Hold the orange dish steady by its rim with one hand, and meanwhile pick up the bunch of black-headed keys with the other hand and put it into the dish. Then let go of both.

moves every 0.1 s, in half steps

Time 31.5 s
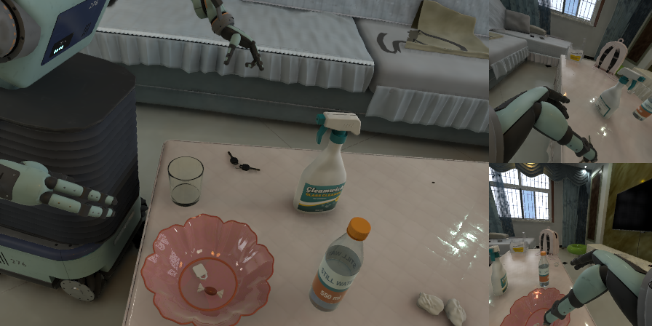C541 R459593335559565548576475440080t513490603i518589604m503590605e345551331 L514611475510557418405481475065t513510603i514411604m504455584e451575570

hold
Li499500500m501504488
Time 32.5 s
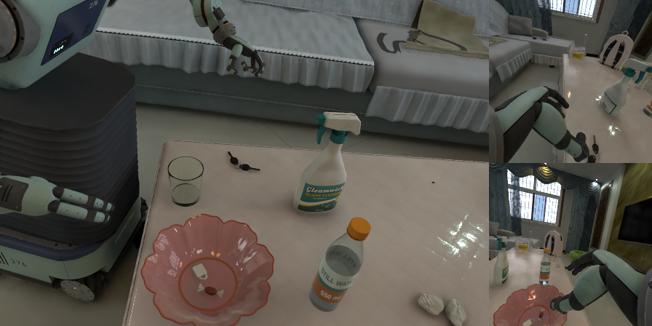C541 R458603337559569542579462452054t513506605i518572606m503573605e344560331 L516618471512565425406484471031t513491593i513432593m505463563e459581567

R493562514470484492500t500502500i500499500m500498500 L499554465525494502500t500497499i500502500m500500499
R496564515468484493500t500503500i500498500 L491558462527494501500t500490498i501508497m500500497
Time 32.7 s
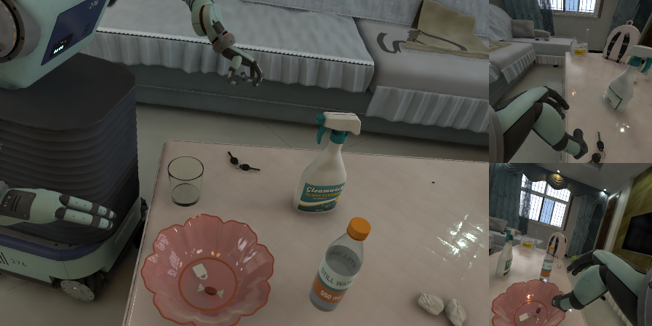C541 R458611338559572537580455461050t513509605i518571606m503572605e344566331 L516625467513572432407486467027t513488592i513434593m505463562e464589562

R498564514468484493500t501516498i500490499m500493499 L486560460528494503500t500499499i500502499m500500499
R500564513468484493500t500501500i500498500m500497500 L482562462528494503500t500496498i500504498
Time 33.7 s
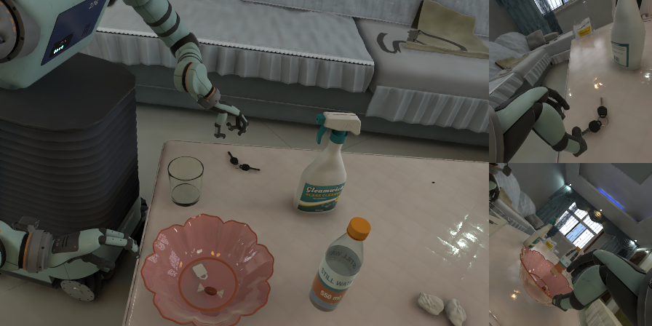C541 R464643343563576513575435513046t513510604i518568605m504569605e353591328 L510656453516594468410500456023t513485590i514436592m505463562e467626530

R503508503 L499508498
R501500502498500501500
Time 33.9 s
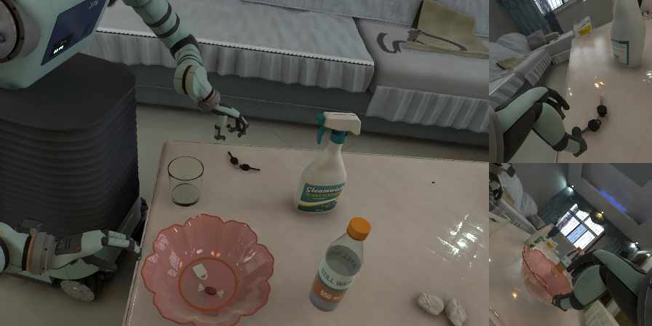C541 R464644343563576513575435515046t513510604i518568605m504569605e354593328 L510657453516594469411500455023t513485590i514436592m505463562e467626528

hold
R498496501 L501496502
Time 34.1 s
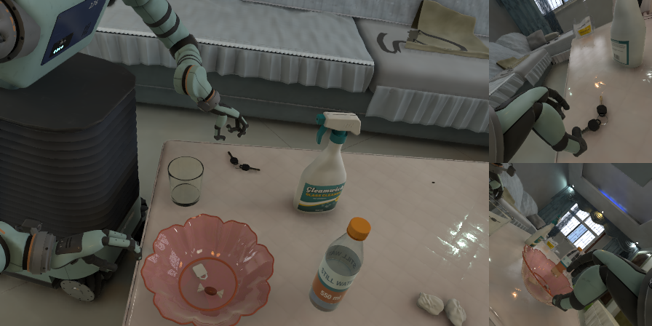C541 R464644343563577512575436515046t513510604i518568605m504569605e354593328 L510657453516594469411500455023t513485590i514436592m505463562e466626528

hold
hold
hold
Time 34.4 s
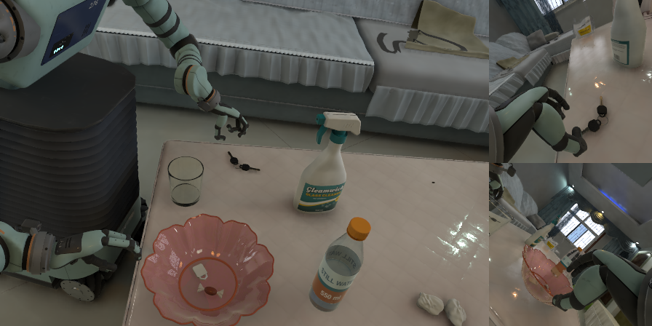C541 R464644343563577512575436515046t513510604i518568605m504569605e354593328 L510657453516594469411500455023t513485590i514436592m505463562e467626528

R498494501 L499494503
hold
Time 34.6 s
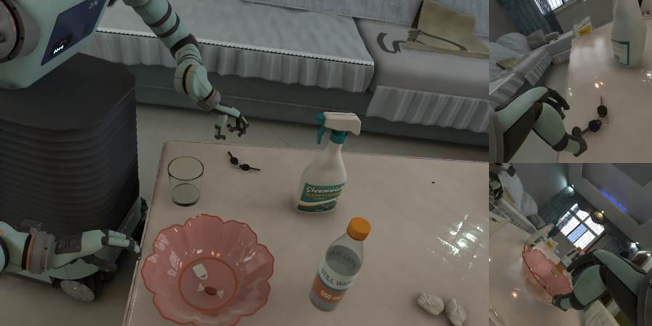C541 R464644343563577512575436515046t513510604i518568605m504569605e354593328 L510656453516594469411500455023t513485590i514436592m505463562e467626529

hold
R499498503t500501500i500499500
R503504503t500506500i500495500m500495500 L500500500502500499500
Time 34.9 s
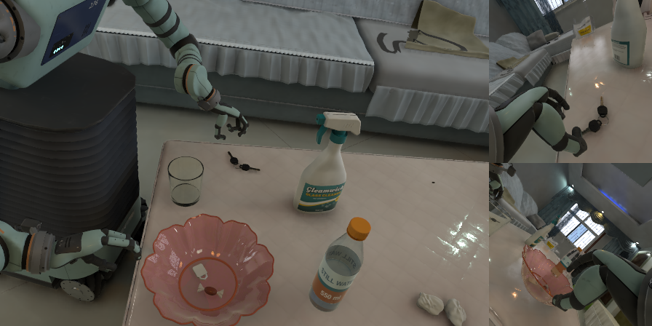C541 R464644343563577512575436515046t513510604i518568605m504569605e354593328 L510656453516594469411500455023t513485590i514436592m505463562e467626529

R512512503 L499502498504500500500
R525528506i500495500m500495500 L502504495508500503500
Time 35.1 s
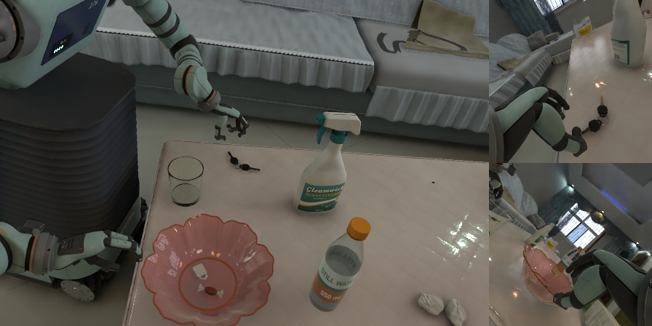C541 R465646343563577512575436515038t513514604i518565605m504565605e355595328 L510657453516594471411501455023t513485590i514436592m505463562e467627528

R532540507t500504500i500495500m500495500 L503508492509500505500
R535538508t500504500i500495500m500495500 L504514489511500506500
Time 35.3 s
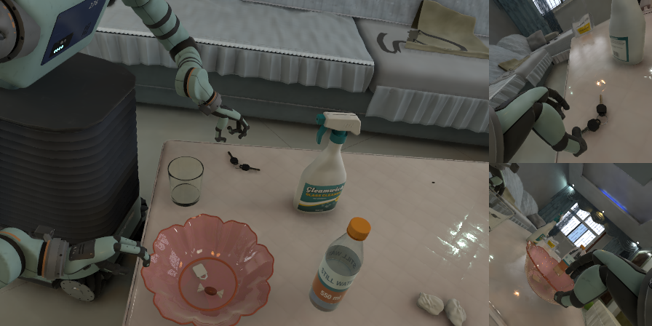C541 R469651344563577512575436515034t513516604i518562605m504563605e359600328 L511658452514596474411501455023t513485590i514436592m505463562e467628525

R530532508t500504500i500495500m500495500 L505518487517500508500e514508463
R520524506t500504500i500495500m500495500 L507520486519500509500
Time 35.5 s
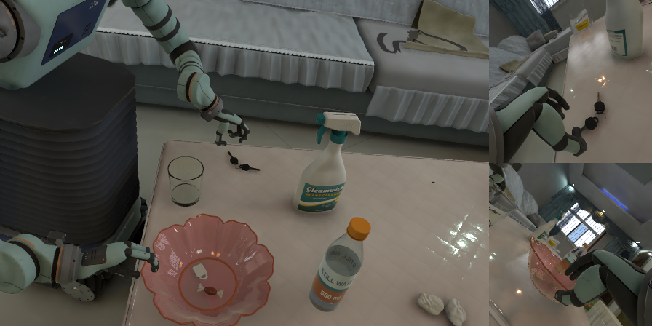C541 R473655345563576512575436514028t513518604i518559605m504559605e362604329 L511661451511597480411501455023t513485590i514436592m505463562e468629521

R512514503t500504500i500495500m500495500 L507524486521502508500
R505506502t500504500i500495500m500495500 L505524487519502509500
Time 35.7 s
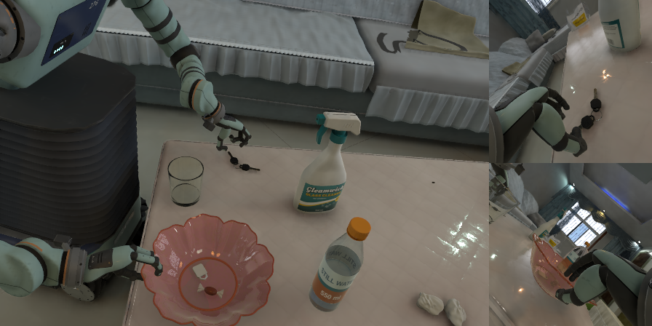C541 R474657345563577512575436515023t513521605i518556605m504556605e364606329 L512664449508599488410502456023t513485590i514436592m505463562e469630516

Rt500504500i500495500m500495500 L504522489517500508500
Rt500504500i500495500m500495500 L501518493513500505500
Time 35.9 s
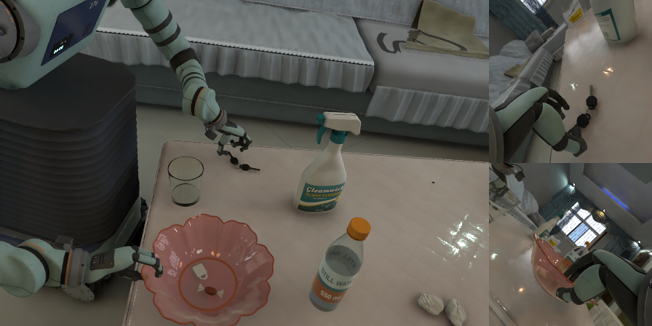C541 R474657345563577512575436515018t513523605i518553605m504553605e364606329 L513666448505600495410502456023t513485590i514436592m505463562e469631512

Rt500504500i500495500m500495500 L500512496511500504500
R501496502t500505500i500495500m500495500 L500508500508500503500
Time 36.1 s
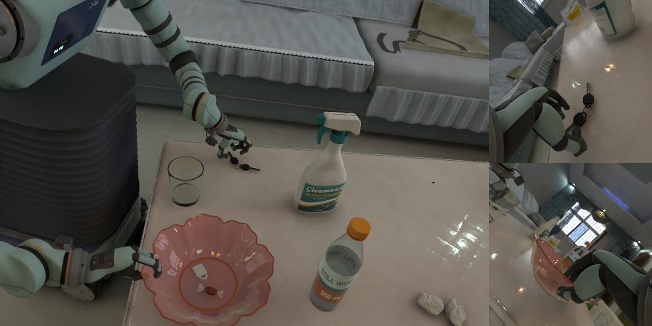C541 R474657345563577512575436515012t513525605i518550605m504550605e364606329 L513668448503600499410502456023t513485590i514436592m505463562e469632510

Rt499505500i500494500m500495500 L500504500505500502500
Rt499505500i500494500m500495500
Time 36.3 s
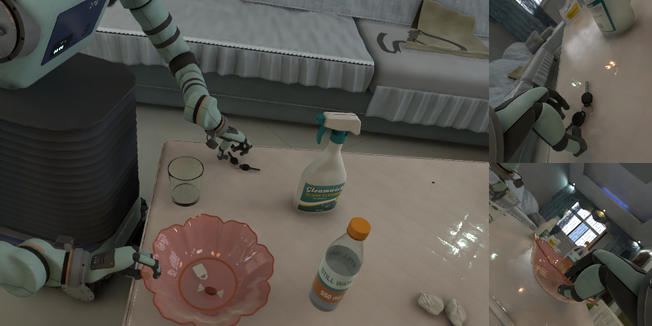C541 R475657345563577512575436515006t513528605i518547606m504547605e365607329 L513669448502600501410503456023t513485590i514436592m505463562e469632509

R498496501t500505500i500495500m500495500
Rt500505500i500499499m500496500
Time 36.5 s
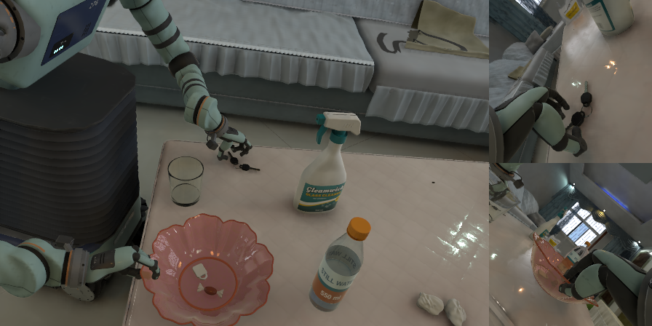C541 R475657345563577512575436515001t513531605i518544606m504545606e365606329 L513669448502600502410503456023t513485590i514436592m505463562e469632508

Rt500502499i500498499m500499499
Rt501507497i499493497m500498498 L499498503
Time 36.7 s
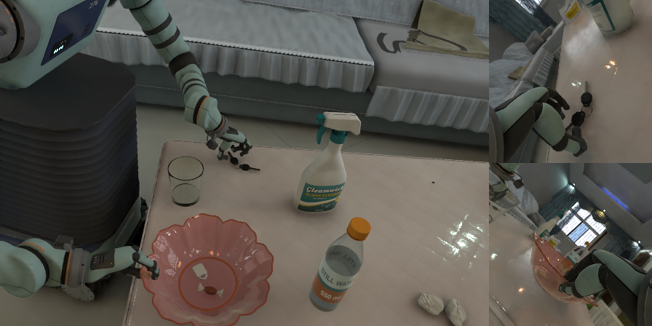C541 R475657345563577512575436515000t512531605i518543606m504544606e364606329 L513669448502600502410503456023t513485590i514436592m505463562e469632508

Rt502514494i499491496m500496497 L502502504
Rt502518493i499490496m500495498 L504504505498502501500
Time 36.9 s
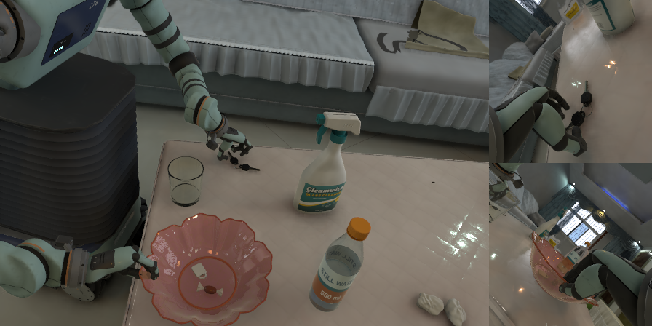C541 R475657345563577512575436515000t512531604i517541605m503543604e365606329 L513670448502600502410503456023t513485590i514436592m505463562e469632509

Rm500496498 L503506503
L501508502
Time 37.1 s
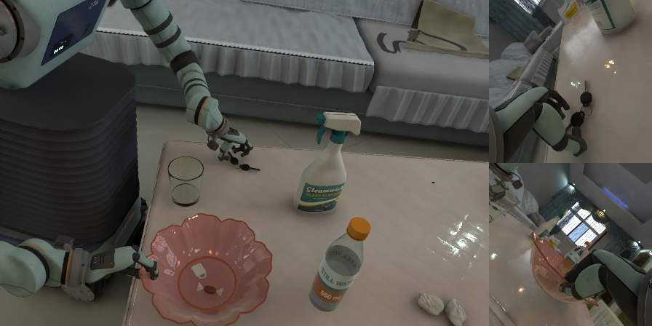C541 R475657345563577512575436515000t512531604i517541605m503542604e365606329 L514671448502600501410502457023t513485590i514436592m505463562e470631510

L498508501
L498508501
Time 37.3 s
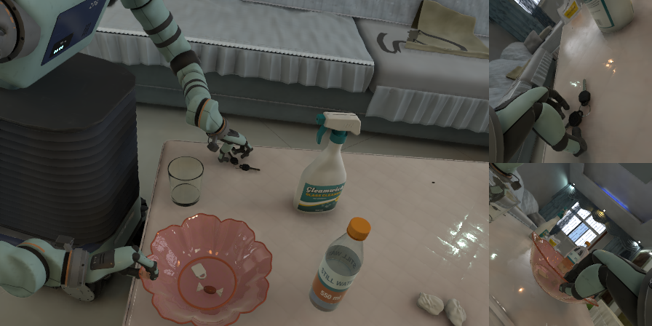C541 R475657345563577512575436515000t512531604i517541605m503542604e365606329 L514672448502600501410502457023t513485590i514436592m505463562e470631510

L498508501e510494502
L501508502
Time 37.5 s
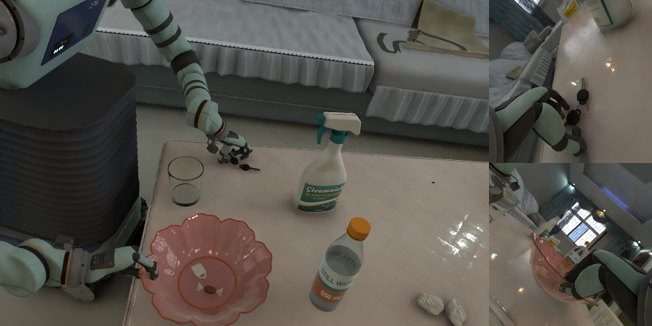C541 R475657345563577512575436515000t512531604i517541605m503542604e364606329 L513673448502600501410502457023t513485590i514436591m505463562e471631510

L498510501
L498496501
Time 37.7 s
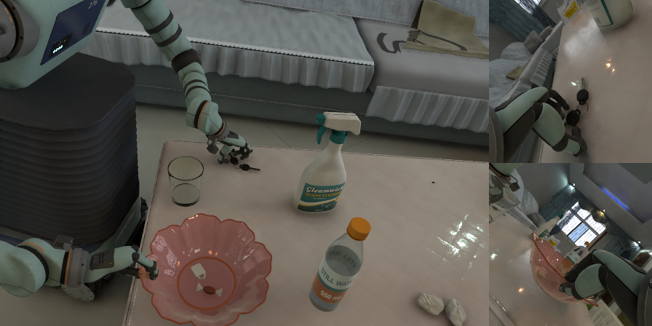C541 R474657345563577512575436515000t512531604i517541605m503542604e365606329 L514673448502600501410502457023t513485590i514436591m505463562e471630510

Lt501500501
hold
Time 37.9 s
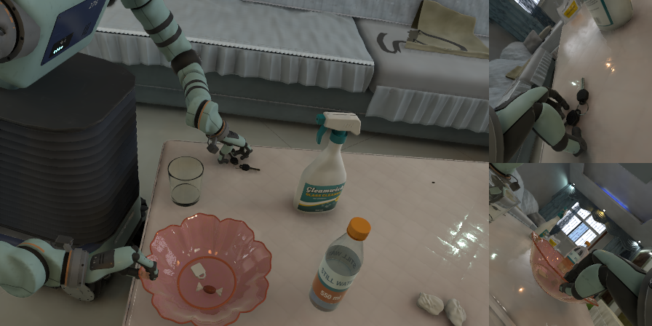C541 R475657345563577512575436515000t512531604i517541605m503542604e364606329 L514673448502600501410502457023t513485590i514436591m505463562e471631510

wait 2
Lt500501500i499500500
L498500501
L498502501
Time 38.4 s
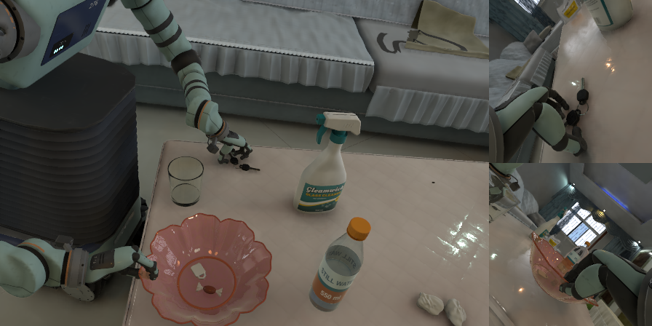C541 R475657345563577512575436515000t512531604i517541605m503542604e364606329 L513673448502600501410502457023t513485590i513436591m505463562e471631510

L498504501
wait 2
Lt501497501i501504501
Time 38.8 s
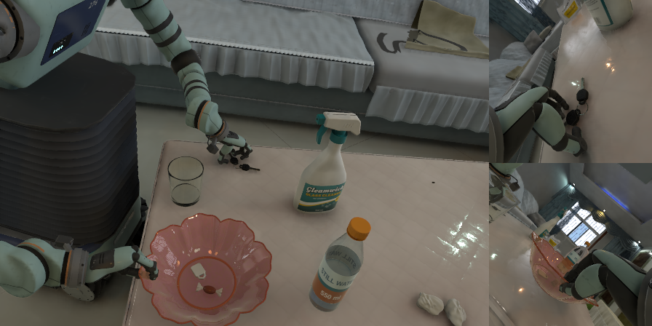C541 R474657345563577512575436515000t512531604i517541605m503542604e365606329 L513673448502600501410502457023t513485590i513436591m505463562e471631510

L499506503t501496501
L499508503i501505501
L498510501i500505500
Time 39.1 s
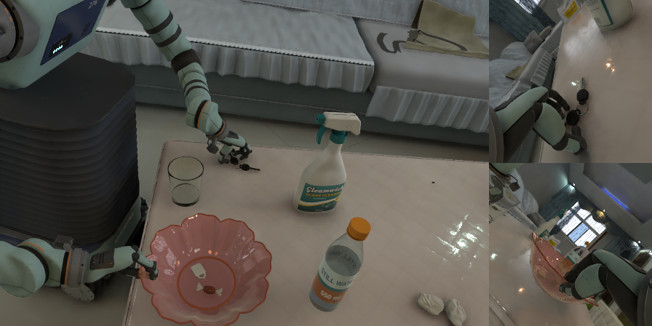C541 R474657345563577512575436515000t512531604i517541605m503542604e365606329 L514673448502600501410502457020t513484590i514438591m505463562e471630510

hold
Li500504501
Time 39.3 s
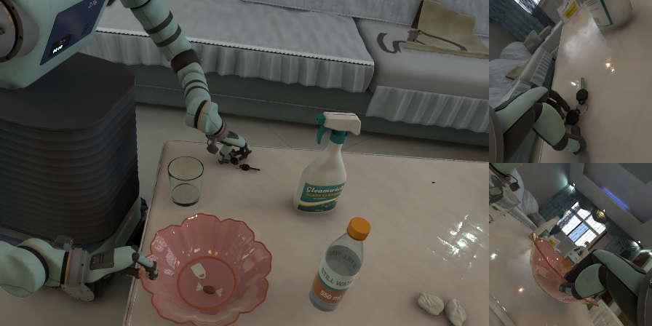C541 R474657345563577512575436515000t512531604i517541605m503542604e365607329 L513673448502600501410502457018t513483590i514441591m505463562e471630510

Lt501497501i500504501
Lt501496501i500504501
Lt501496501i500504501
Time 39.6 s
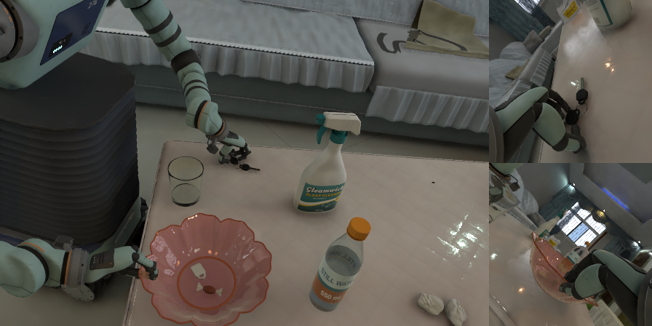C541 R474657345563577512575436515000t512531604i517541605m503542604e365607329 L513673448502600500410502457016t513482590i514444591m505463562e471631510

Ri499492497 Lt501496501i500504501
Lt501496501i500504501
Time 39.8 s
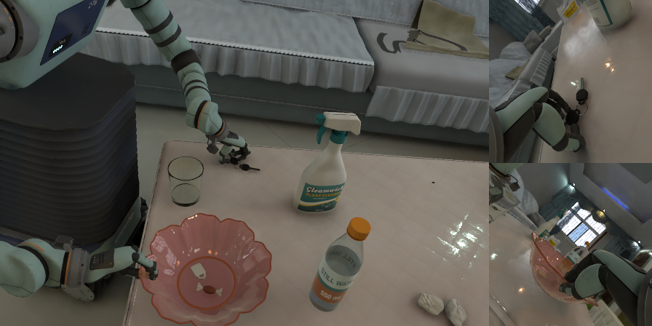C541 R474657345563577512575436515000t512531604i517541605m503542604e365607329 L513673448502600500410502457013t513480590i515445591m505463562e471631510

L499510503t501496501i500504501
Lt501499501i500499501
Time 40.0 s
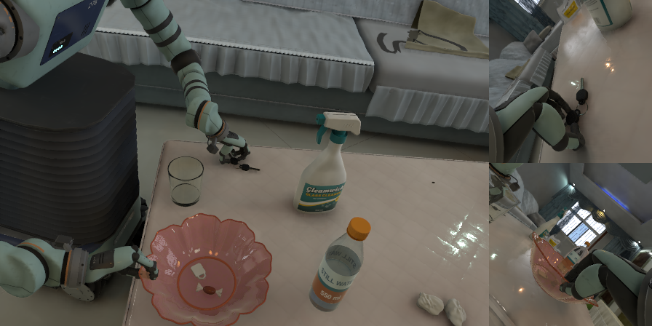C541 R474657345563577512575436515000t512532604i516542605m503543604e365607329 L513673448502600500410502457011t513479590i515447591m505463562e471631510

Lt501498500i500502500m500500499
Lt501496499i501504498m500500497
Lt501495499i501506498
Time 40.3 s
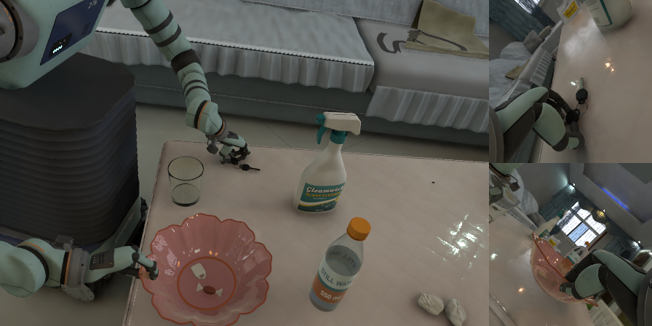C541 R474657345563577512575436515000t512532604i516542605m503543604e365607329 L513673448502600500410502457010t514477589i515446590m505463560e471631510

Lm500500497
Lm500500497
hold
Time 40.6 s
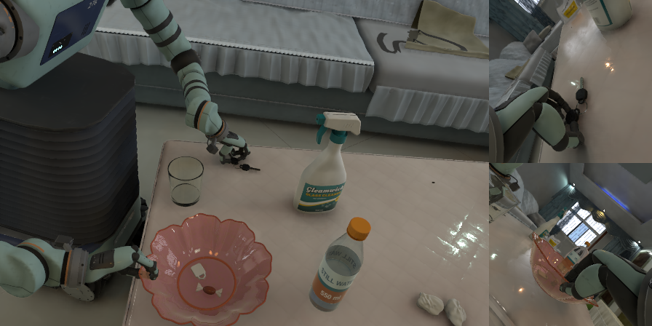C541 R474657345563577512575436515000t512532604i516542605m503543604e365607329 L513673448502600500410502457010t514477589i515446590m505463558e471631510

hold
L501492502i501507498m500500497
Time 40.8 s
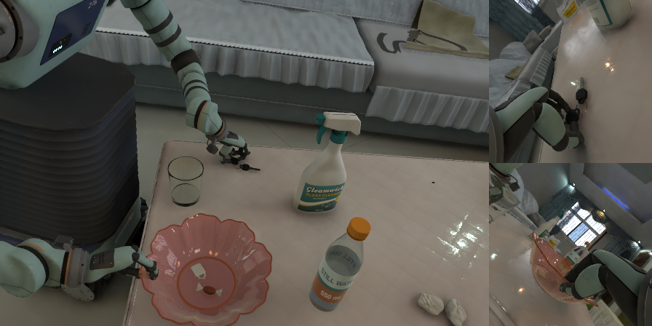C541 R474657345563577512575436515000t512532604i516542605m503543604e365607329 L513673448502600500410502457010t514477589i515446590m505463557e471631510

L501482502
L502456499501504497500
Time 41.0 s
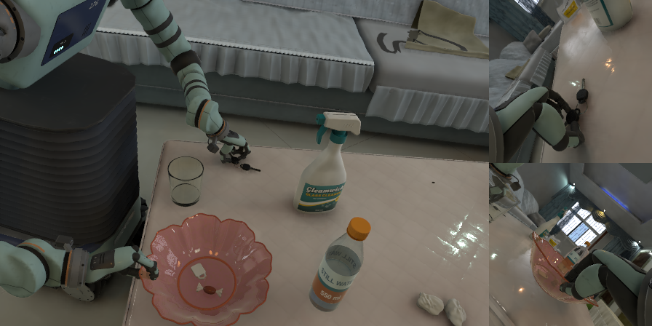C541 R475657345563577512575436515000t512532604i516542605m503543604e364606329 L514672448501600501410502457010t514477590i515446591m505463555e470631510

L501428493501512497500t500496498i501507497m500499498e506496493
L504412480504520498500e517492485
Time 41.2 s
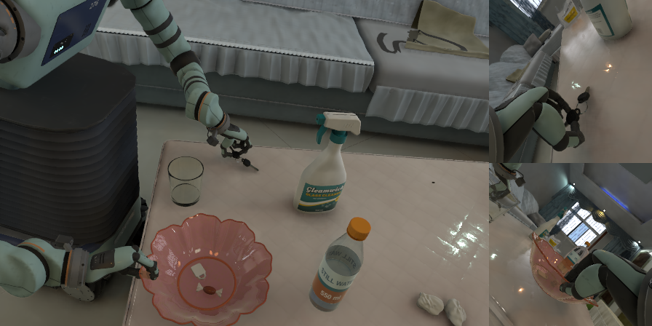C541 R475657345563577512575436515000t512532604i516542605m503543604e364606329 L514665447502600501408503461010t514477590i515446591m505463554e470631509

L506408471505528497500e526488475
L506420464507534497500e532482474
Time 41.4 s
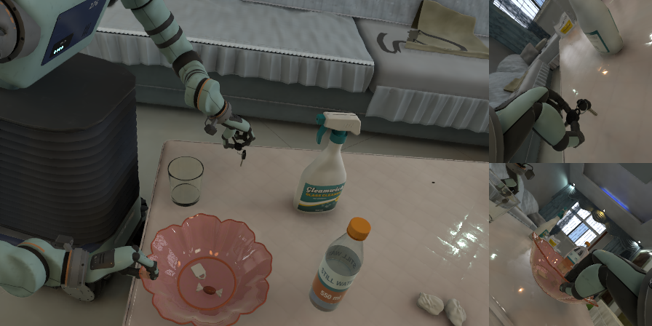C541 R475657345563577512575436515000t512532604i516542605m503543604e364606329 L515655444503600503405504471010t514477590i515446591m505462553e473630507

L503434459507536497500e538476478
L501448453505536497500e543472478
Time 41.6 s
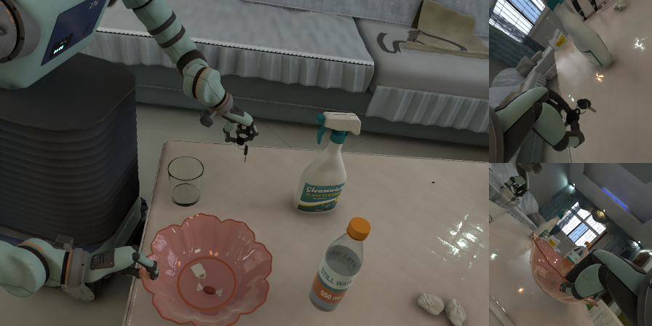C541 R475657345563577512575436515000t512532604i516542605m503543604e364606329 L515647440505600505401506484010t514477590i515446591m505462553e476628504

L500456452505536497500e545468477
Rt501517493m501497499 L498462448507536497500e545466477
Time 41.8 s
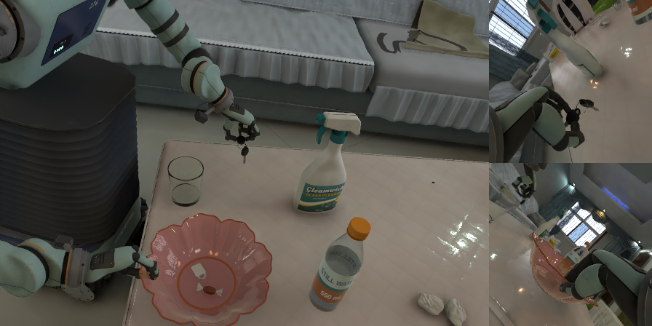C541 R475657345563577512575436515000t512532604i516542605m503543604e364606329 L516643434507600507400507498010t514477590i515446591m505462553e481625501

L494468443505536497500e541464474
L491474442505536497500e538464474
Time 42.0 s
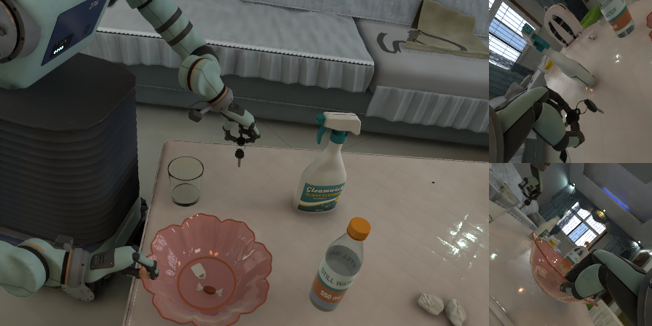C541 R475657345563577512575436515000t512532604i516542605m504543605e364606329 L515639428509599508401508512010t514477590i515446591m505462553e485621498

L488480441505536497500e536464473
L486484440505536497500e531464472
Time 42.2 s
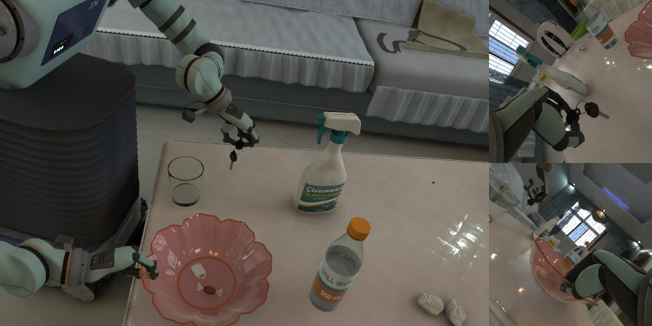C541 R475657345563577512575436515000t512532604i516542605m504543605e364606329 L514637421512599510404509525010t514477590i515446591m505462553e489617495

L485486439504536498500e528464470
L483488439504536498500e525466469
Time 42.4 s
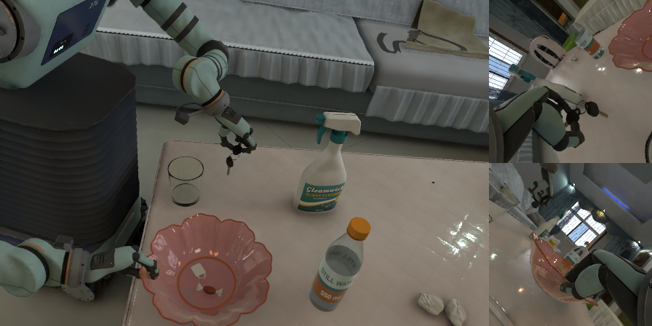C541 R475657345563577512575436515000t512532604i516542605m504543605e364606329 L513636414514598510408509539010t514477590i515446591m505462553e492614491

L483490439505536497500e523470468
L481492440505536497500e517472466
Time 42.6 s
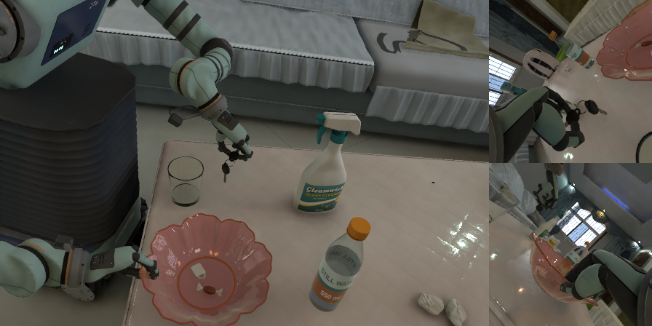C541 R475657345563577512575436515000t511532604i516542605m504543605e364606329 L511635407517598511414509551010t514477590i515446591m505462553e494610487

L481494439504536498500e514472467
L481496439504536498500e511472466
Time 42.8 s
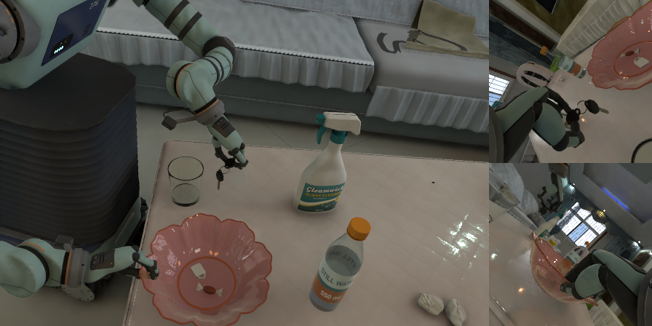C541 R475657345563577512575436515000t511532604i516542605m504543605e364606329 L509635401519598510422508562010t514477590i515446591m505462553e496607483

L480500441505536497500e508474465
Rt502517493m500496497 L480502441505536497500
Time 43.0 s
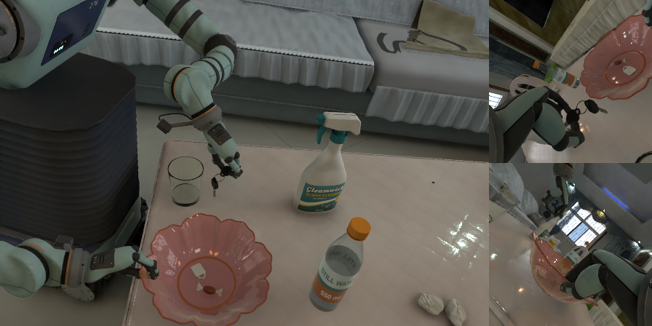C541 R475657345563577512575436515000t511532604i516542605m504543605e364606329 L507635394522597510432507573010t514477590i515446591m505462553e497604479

L479502439504536498500t499496498
L477504440504536498500
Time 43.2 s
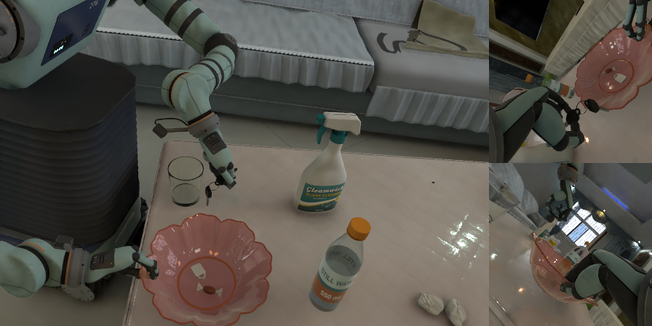C541 R475657345563577512575436515000t512532604i516542605m504543604e364606329 L505636387524597510442506581010t514477590i515446591m505462553e497602475

L477506440505536497500
L477510440505538497500
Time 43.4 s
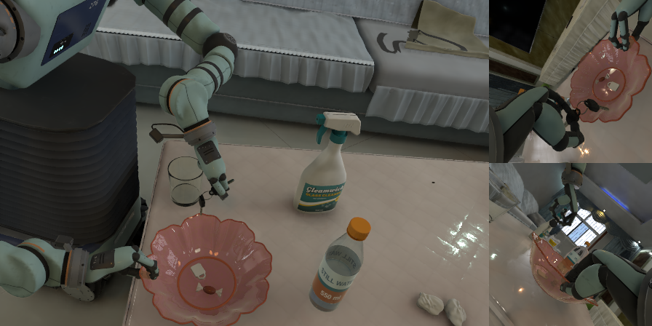C541 R475657345563577512575436515000t512532604i516542605m504543604e364606329 L503637380526596509454504589010t514477590i515446591m505462553e496600470

L473514437504538498500
L470526430504536498500e479486446
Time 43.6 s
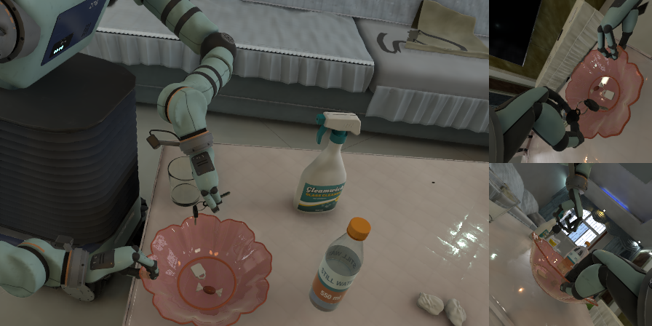C541 R475657345563577512575436515000t512532604i516542605m504543604e364606329 L500639373528596507467503594010t514477590i515446591m505462553e495598465

L468538425504532498500e468488435
L469554428504526498500e457500436
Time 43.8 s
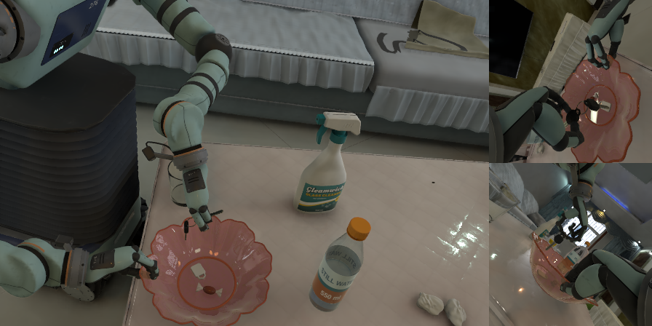C541 R475657345563577512575436515000t512532604i516542605m504543604e364606329 L497643365530595506479501598010t514477590i515446591m505462553e492597458

L477566440501518497500e455502441
L506562471e473496464
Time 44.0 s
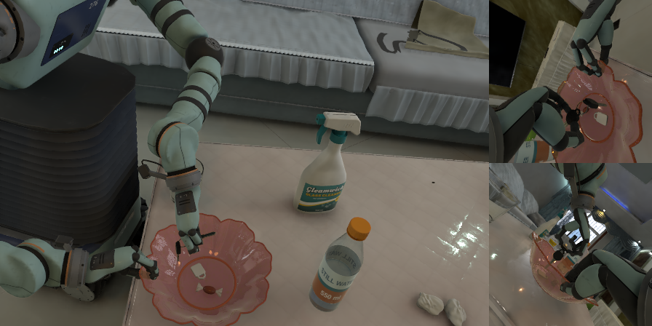C541 R475657345563577512575436515000t512532604i516542605m504543604e364606329 L495651358531595505486500599010t514477590i515446591m505462553e487597451

L537550499498502501500e489500490
L548546513e495510503
